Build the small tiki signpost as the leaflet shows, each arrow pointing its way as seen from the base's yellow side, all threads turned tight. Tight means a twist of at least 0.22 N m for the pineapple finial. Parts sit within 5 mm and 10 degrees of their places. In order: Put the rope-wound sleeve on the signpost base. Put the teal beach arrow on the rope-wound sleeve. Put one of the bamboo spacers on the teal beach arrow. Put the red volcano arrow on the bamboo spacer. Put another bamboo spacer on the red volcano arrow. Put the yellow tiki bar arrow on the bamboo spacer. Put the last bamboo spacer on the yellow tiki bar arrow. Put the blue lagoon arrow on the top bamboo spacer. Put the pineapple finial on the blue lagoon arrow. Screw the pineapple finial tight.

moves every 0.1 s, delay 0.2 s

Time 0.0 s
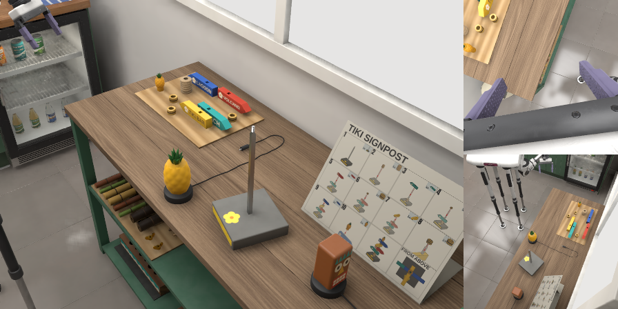C538 R351676630549585481465499406110e269685685

hold
R500498500
R500493500e500493500
R500486500e500486500
R500480499e500480500
R500475500e501477499
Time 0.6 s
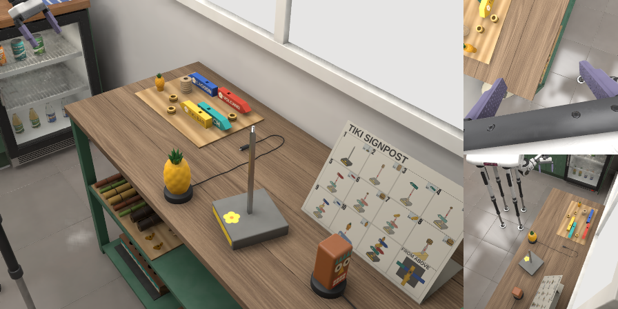C538 R351674630549585481465499406110e269684684

R500477500e501478499
R500480500e500481500
R500481500e500481500
R500482500e500481500
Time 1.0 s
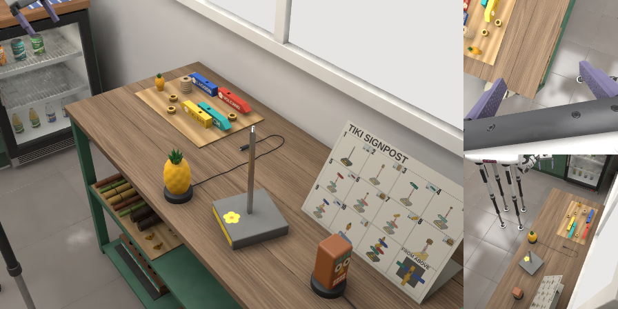C538 R351664630549585481465499406110e269675684

R500482500e500481500
R500481500e500481500
R500480500e500481500
R500481500e500481500
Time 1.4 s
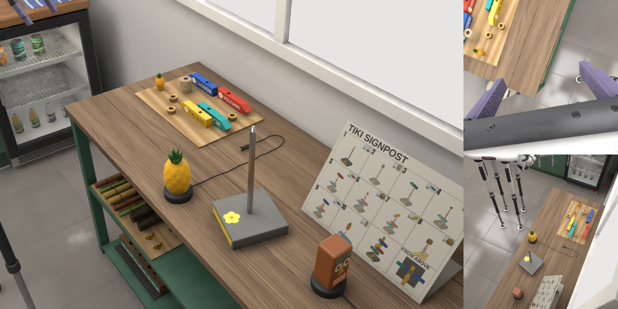C538 R351655630549585481465499406110e269666684

R500482500e500482500
R500483500e500483500
R500484500e500483500
R500486500e499484501
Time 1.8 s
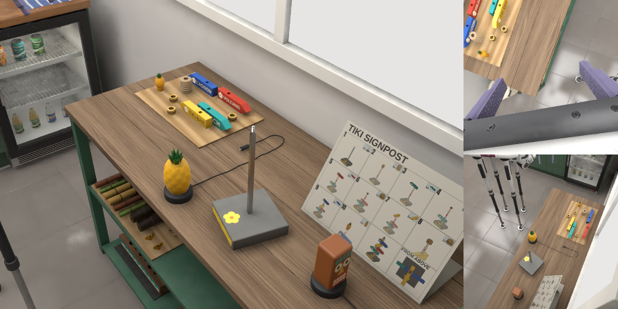C538 R351647630549585481465499406110e269658684

R500490500e498488502
hold
hold
hold
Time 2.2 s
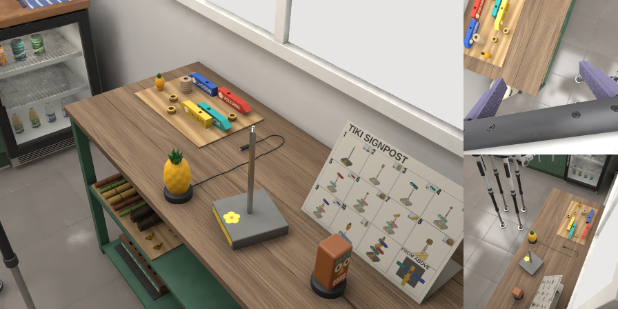C538 R351642630549585481465499406110e269651685

hold
hold
R500500500
B502496497
B505490493
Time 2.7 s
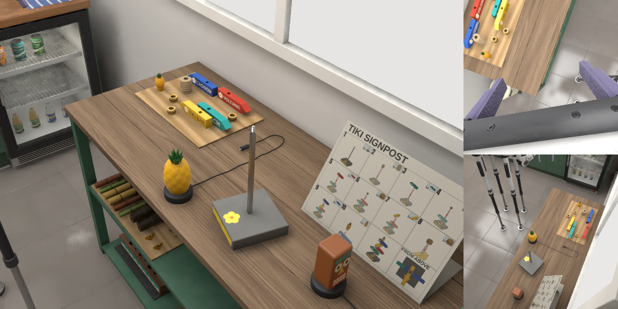C538 R351642630549585481465499406110e269651685

B508484489
B511480485
B513475482
B515470479
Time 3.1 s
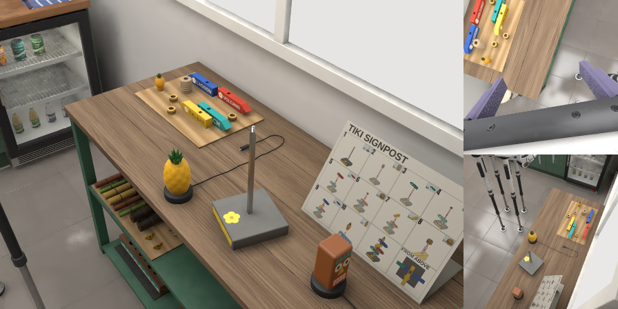C538 R358642627549585480463499407110e275651684

B516466476
B518463473
B519461471
B520460470
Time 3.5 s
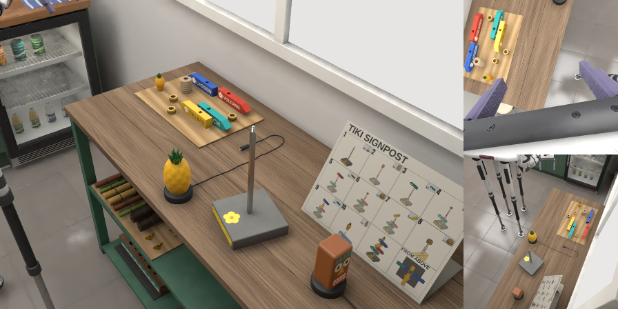C538 R378642617547585477457499410110e298651680

B520458470
B521457470
B521458470
B520460470
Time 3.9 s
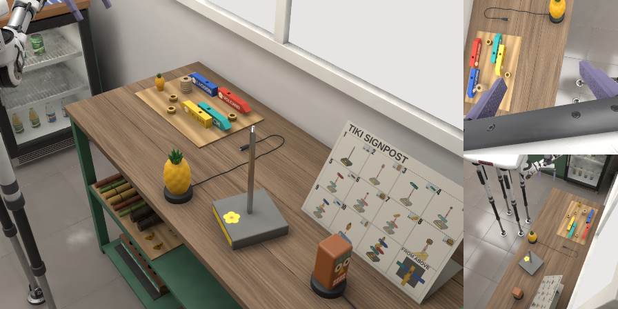C538 R404642603545585472449499414110e329651673

B519461472
B517464474
B516467476
B514471479
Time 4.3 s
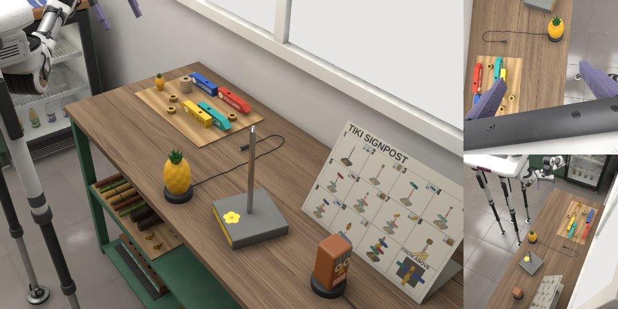C538 R428642586542585469441499419110e360651662

B512476482
B510481486
B508486490
B505491494
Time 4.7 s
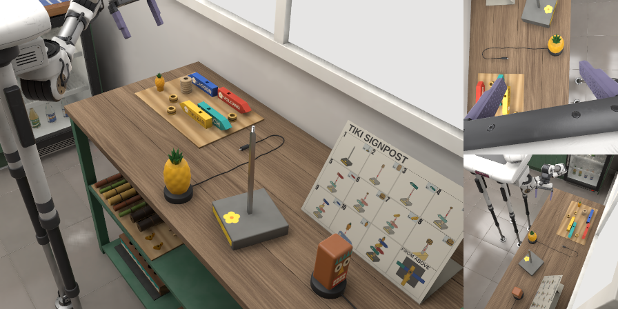C538 R443642573540585466436499423110e381651653

hold
hold
hold
hold
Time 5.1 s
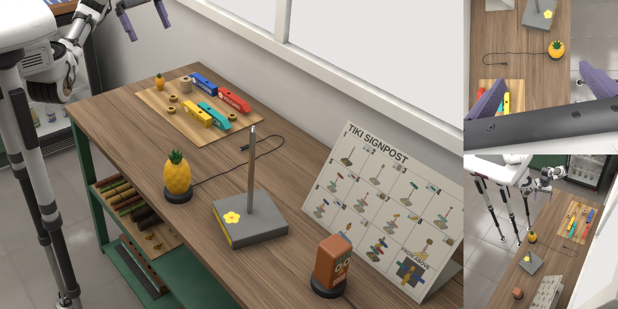C538 R447642570539585466435499424110e388651650

hold
hold
hold
R502512515499492499460
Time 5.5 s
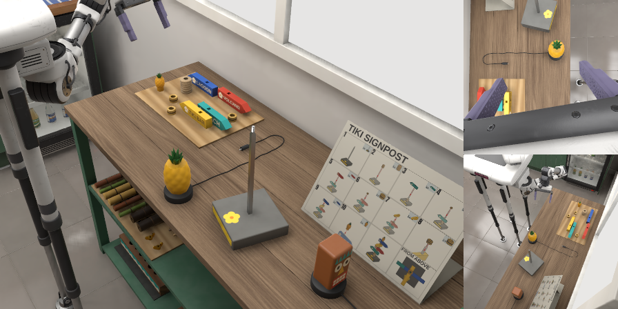C538 R447642570540585466435499424110e388651650

R505524529499485498460
R505528536499482498460
R504528535499482498500
R505529534499482497473
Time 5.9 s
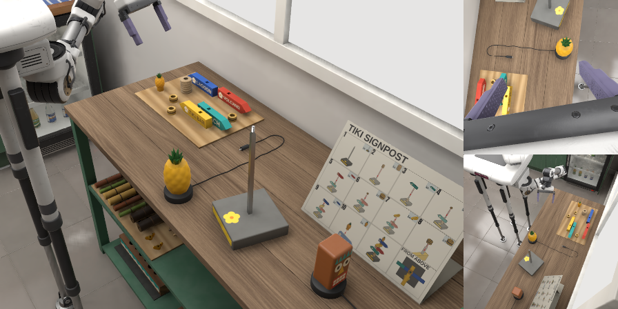C538 R448649578546584471447499415102e382656652

R505528535499482497500
R504528536499482498500
R504528535500482498500
R504528535500482497500
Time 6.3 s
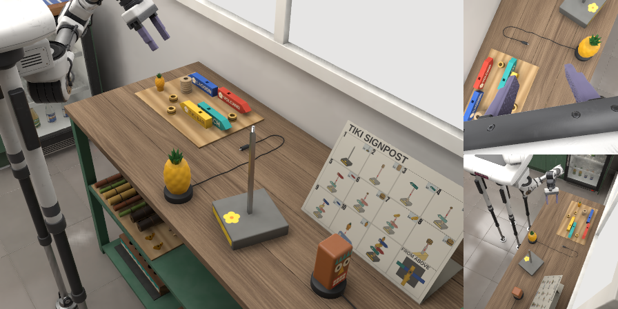C538 R450661594556581483472499404070e368666655

R504528535500482497500
R504528536501482498500
R504528535501482498500
R503528535501482497500
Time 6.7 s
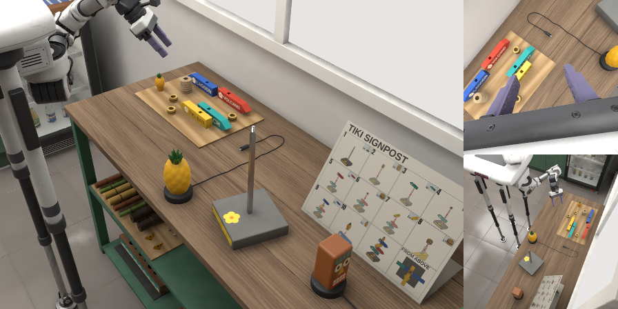C538 R452672608561579496495499400068e356676655

R503528535501481497500
R503528536501481498500e488517497
R503528536501482498500e491519497
R503528535501482498500
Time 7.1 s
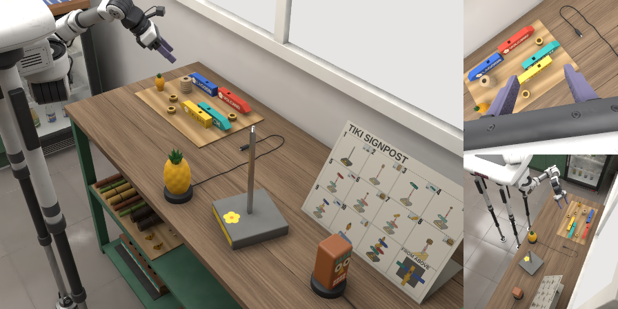C538 R454686625562576517526499404068e347683653

R503528535502482498500
R503528536502482498500
R502528536502482498500
R502529535502482498500
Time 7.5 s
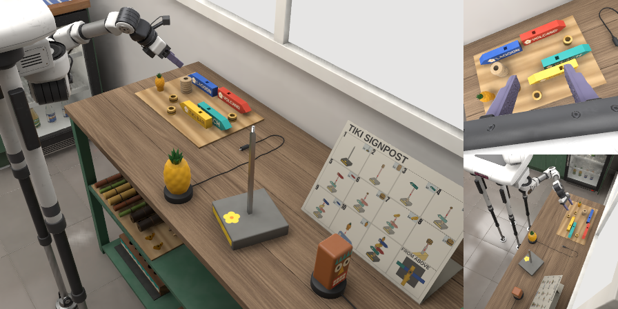C538 R455698641558574534551500414068e344690652

R502529535502481498500
R502528535503481498500
R501528535503482499500
R501529535503482499500
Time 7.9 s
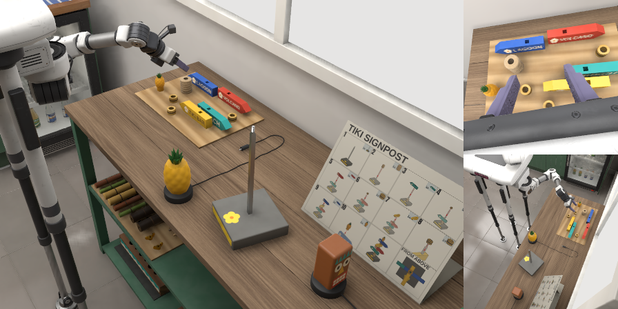C538 R456711657549571551573499431068e345696651

R501529535503482499500
R501528534503482499500
R501528534502482499500
R501529534503482499500e519502503
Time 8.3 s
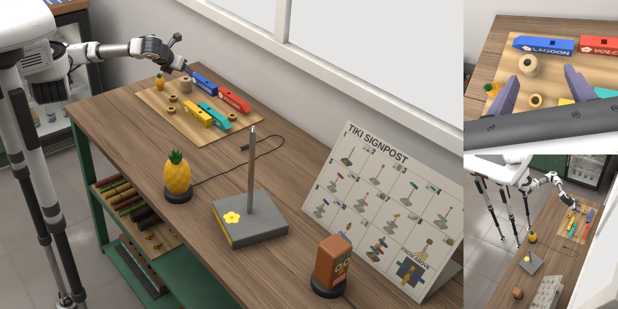C538 R456723673534568565588500453068e349701651

R501527531503483500500e520486507
R500515519502489500500e514485506
R499504507e504494502
Re500499500
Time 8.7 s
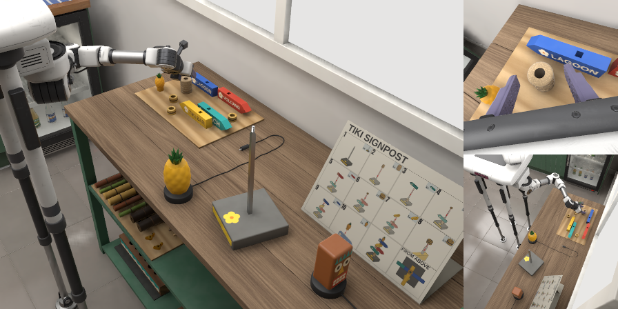C538 R457735687517565574597500477068e357702653

hold
R501503500
R501514506500501500500
R501525512
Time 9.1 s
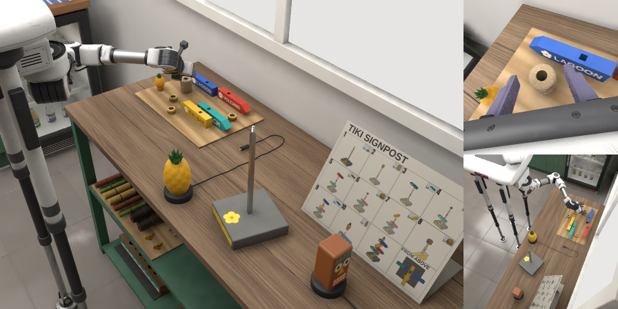C538 R456735687516565574598500479068e358700653

R501527512
R501522508
R501513504
R500504501
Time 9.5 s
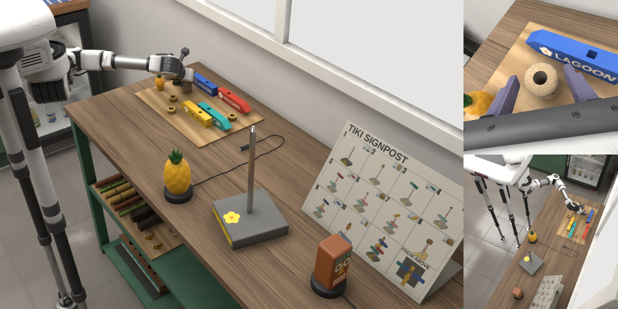C538 R457745692517565574598500478068e357704652

hold
R500500500500500500460
R500500500500500500460
R500500500500500500460
hold
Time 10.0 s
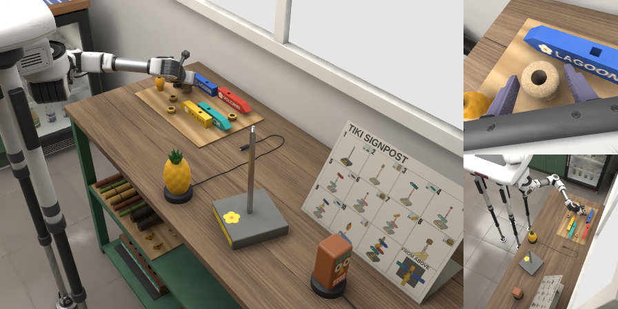C538 R457747692517565574598500478068e358705652

R500500500500500500460
R500500500500500500460
R500496500500500500490
R500477500500500500490
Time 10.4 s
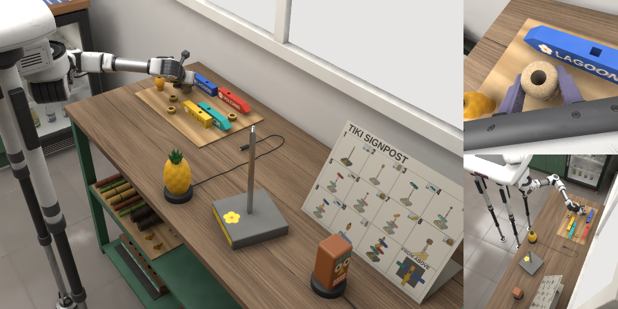C538 R457747692517565574598500478045e358705652

R500456498500501500490
R502447490500502500500e499472507
R504449482500503500500
R507457470500505500500
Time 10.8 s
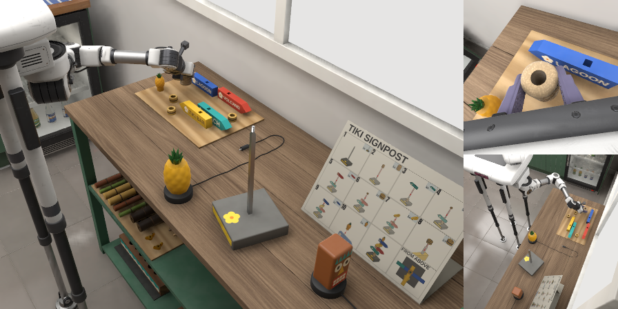C538 R457737692518565574597500477045e357701653

R509465461499506500500
R510474454495507501500e510479504
R510481449491508503500e514471504
R510484447489508505500e520477503
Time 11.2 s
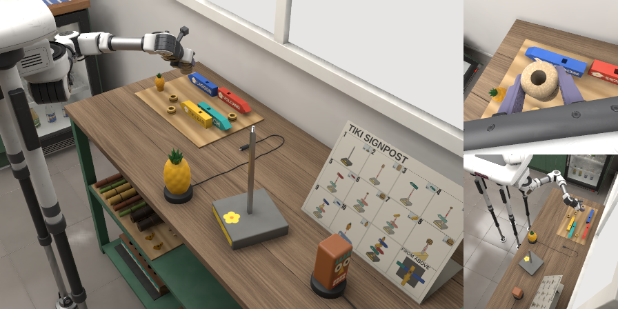C538 R460717676524566571595499469045e359692655

R510485447487508505500e522478503
R510485447487509506500e521462500
R510484446488509506500e520459499
R510483446489508506500e523463497
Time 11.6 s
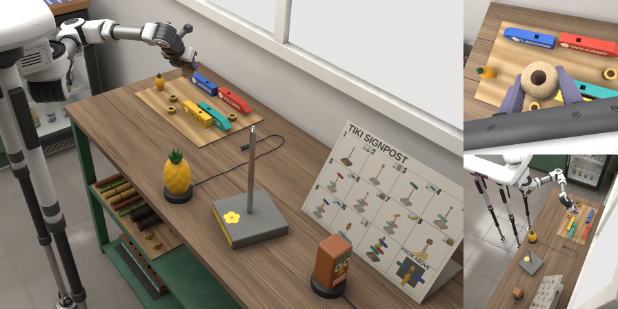C538 R464710653527578556590500457045e367681656

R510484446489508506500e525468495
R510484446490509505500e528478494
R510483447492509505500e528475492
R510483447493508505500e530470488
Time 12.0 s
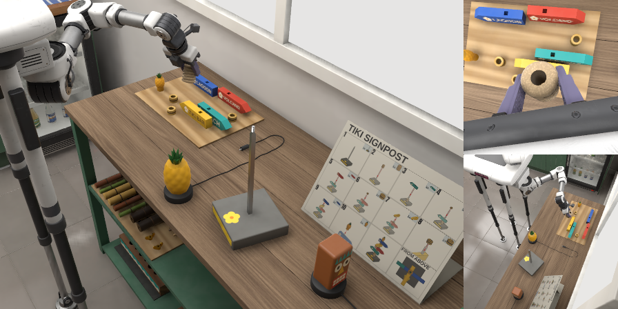C538 R468703630525588540584500446045e377664655

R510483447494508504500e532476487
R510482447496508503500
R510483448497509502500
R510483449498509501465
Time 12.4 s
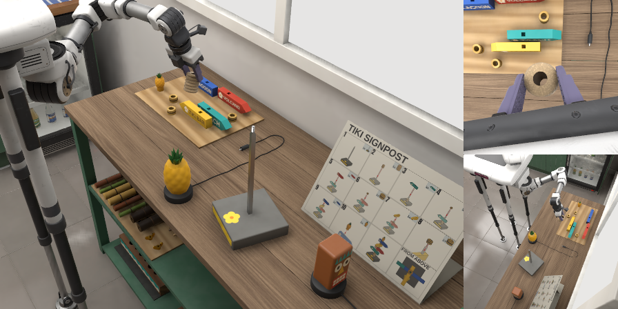C538 R473695606524593528577500436041e390653650

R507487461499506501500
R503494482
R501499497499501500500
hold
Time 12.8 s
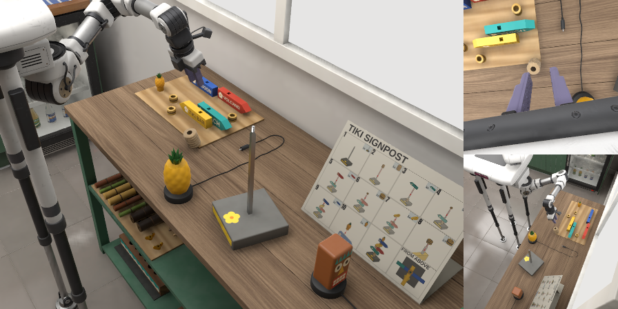C538 R476689588524594524569500428021e404647643

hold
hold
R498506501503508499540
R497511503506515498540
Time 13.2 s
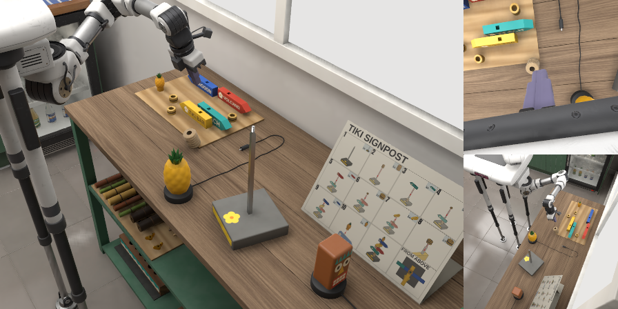C538 R476689588525594523569500428000e405647643

R497513505507517497540
R497512505507517497540
R501511505505518497540
R507509505504518497540
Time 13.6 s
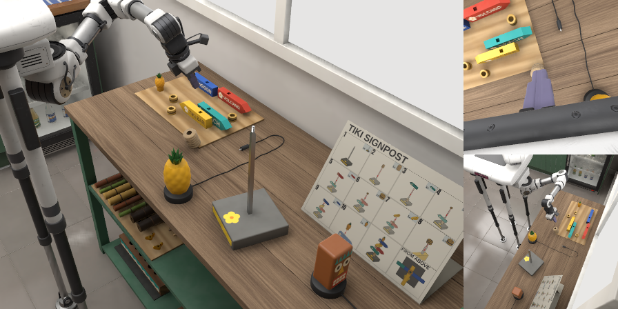C538 R475693589531592525555504417000e402649645

R510508505504519497540
R512508505504519496527
R513507504503518496500
R513507504502518497500
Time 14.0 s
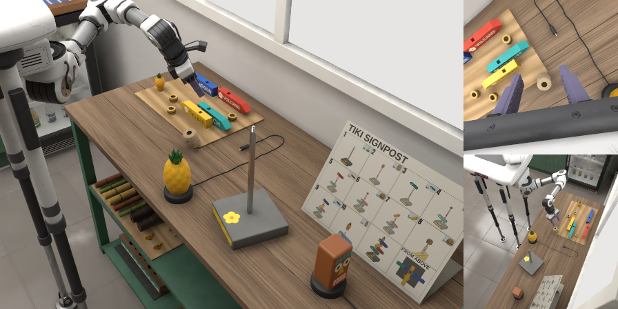C538 R478697591543588521527509404062e397655649

R512508505502518497500
R512508505502518496500
R511508505502518495500
R510509505502518495500
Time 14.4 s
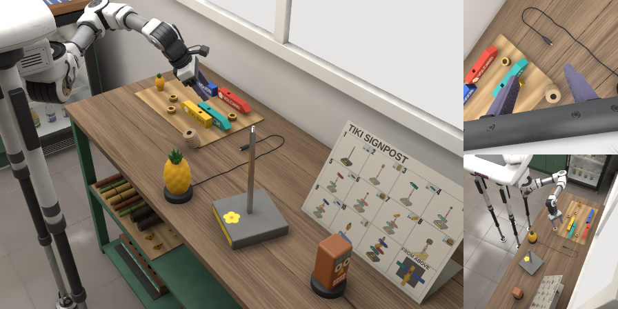C538 R484701593552585511501512401068e393662652

R508509504502519495500
R507510504502519495500
R505512504501518495500e483528505
R502512504501518494500
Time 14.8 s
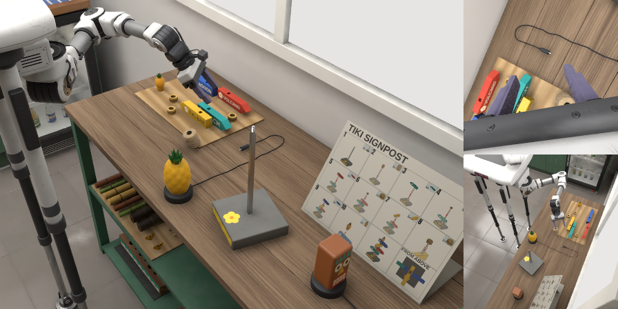C538 R487704595559581499477516404068e386671655

R499511502500515494500
R496510501500511496500
R496509501500509496500
R494510501500509496500
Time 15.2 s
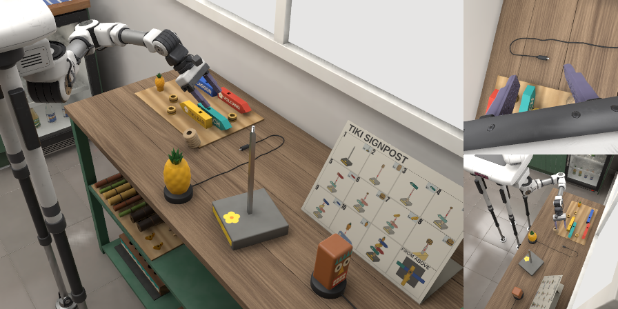C538 R488710597563576484453520414068e379682656

R485518501500512494500
R474526500499514491500
R466530497499512490500
R462532495499508490500
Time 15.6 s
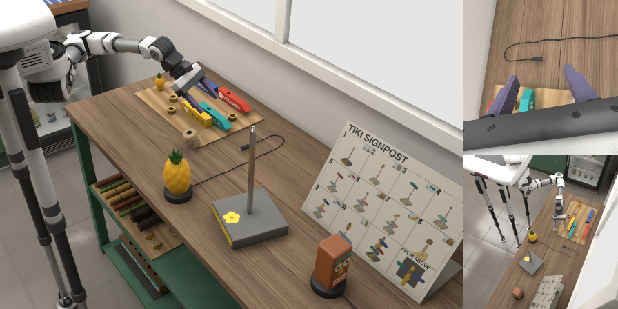C538 R483716597566570473442525423068e370691656

R462534494498506491500
R465533493498504493500
R479520495499502496500
R493507498
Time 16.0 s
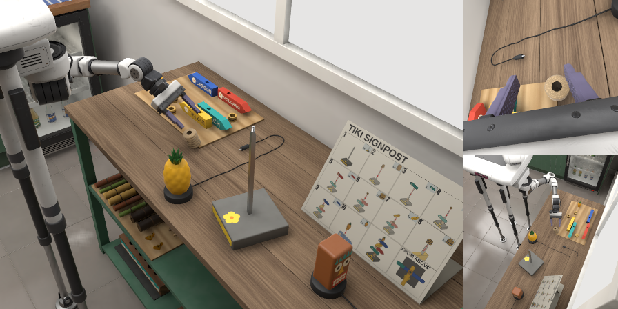C538 R467731596572559464437533429068e344709648

hold
hold
R506512502500500501500
R512524503500500502500
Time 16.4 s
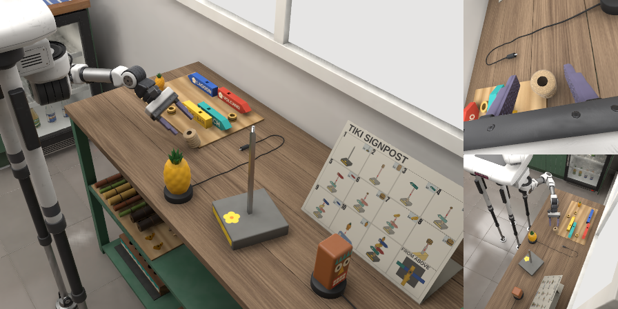C538 R463734595573558463437534430068e336713643

R512526503
R510521502499500501500
R508517501
R507515500
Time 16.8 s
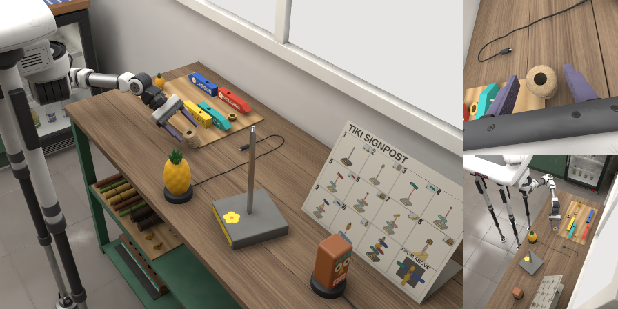C538 R468743596572559462437532430068e339716643

R505509500
hold
R500500500
R500500500500500500460
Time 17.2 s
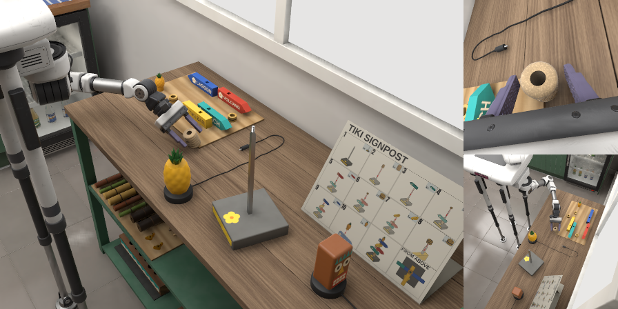C538 R470748596572559462437532429068e342719643

R500500500500500500460
R500500500500500500460
hold
R500500500500500500460
R500500500500500500460
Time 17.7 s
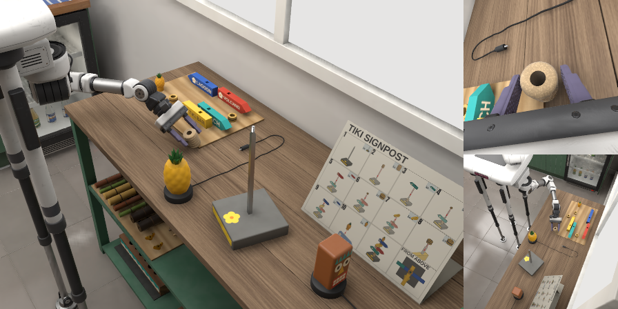C538 R470748596572559462437532429051e342719643

R500496500500500500490
R500477500500500500490
R500456500500500500490
R499446501e508477512
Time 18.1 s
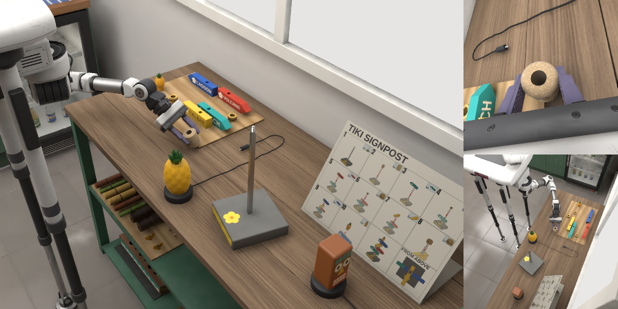C538 R470746596572559462437532429046e342718643

R499445500500500500500e509476512
R500446500
R501446500
R501445501
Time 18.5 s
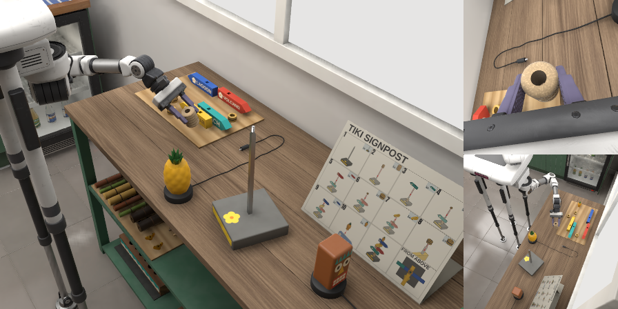C538 R470723596571559462436532430046e345709648

R500445500
R500446500
R500446501
R500446500
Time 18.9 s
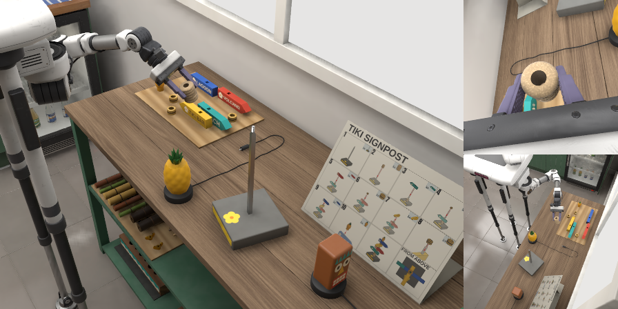C538 R470699595571559462436532430046e350695653

R501446499
R502447495499498500500
R504448489499496501500
R507455477499492501500
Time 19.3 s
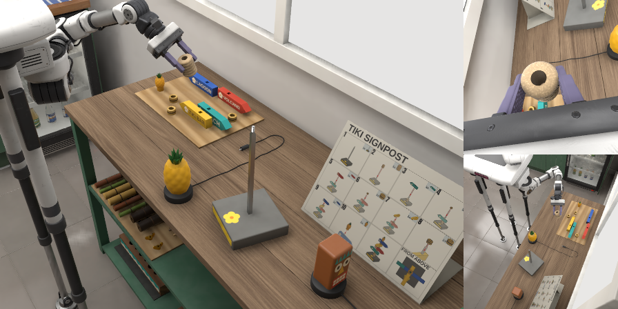C538 R470675595571559462437532429046e355681655

R510463466497488502500
R513476458496486502500
R514488454496484502500e530443482
R514496451496483503500e546457483
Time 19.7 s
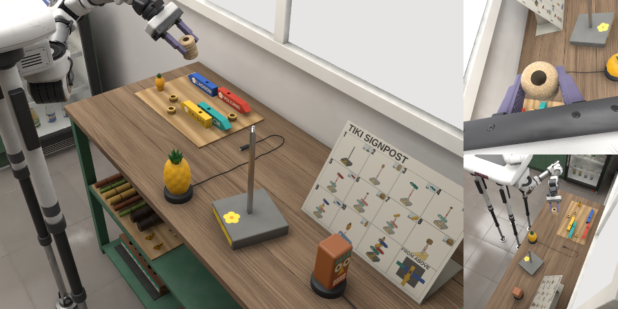C538 R474657583574561471446527420046e363658653

R515501450495483503500e561470481
R515503450495483502500e569477476
R515503450495482502500e572480469
R514502450495482502500e573484461
